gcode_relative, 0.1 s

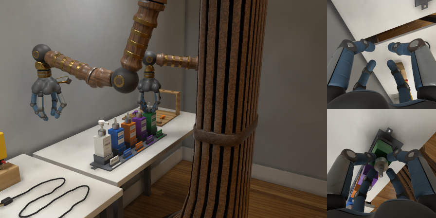R 396 -146 166, 0 0 -100, -96 26 0, 43, tips 0 -31 179, 32 0 179, 0 32 179, -32 0 179. L 614 363 235, 0 0 -100, -91 -43 0, 50, tips 0 35 178, 34 0 179, 0 -35 179, -35 0 179. Base. Camera -548 1271 698, 49 -82 -30, -86 -52 0

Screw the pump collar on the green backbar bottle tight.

T1 G91 G1 X-0.1 Y-0.4 Z0.5 A0.0 B0.1 C-0.3 S37.9
T1 M100 (thumb) 0.0 4.2 -0.1
T1 M100 (index) -3.1 0.0 0.0
T1 M100 (middle) 0.0 -4.1 -0.3
T1 M100 (ring) 2.9 0.0 -0.5
T2 G91 G1 X0.0 Y0.0 Z0.0 A0.0 B0.0 C0.0 S50.7
